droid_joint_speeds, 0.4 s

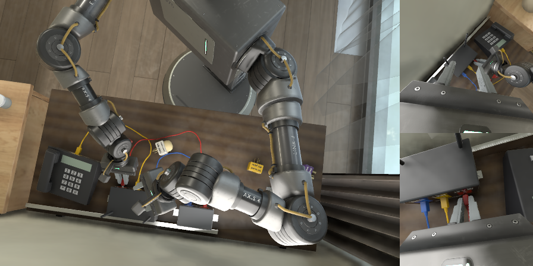R joints 98 -12 -120 77 -40 -13 -37, 602 143 846, 45 34 -82, 61 -79 0, 12. L joints 110 51 -85 124 -76 -7 -39, 552 250 1071, 57 -24 -79, -40 -92 -1, 50. Torso joints 669. Base. Camera 389 315 1919, -9 -9 -99, -72 70 0

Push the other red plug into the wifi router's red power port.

[-0.08, 0.00, 0.08, -0.09, -0.03, -0.04, -0.12, 1.00, -0.01, 0.01, 0.00, 0.00, 0.01, -0.01, -0.01, 0.54, 0.003, 0.000, 0.000, 0.000]
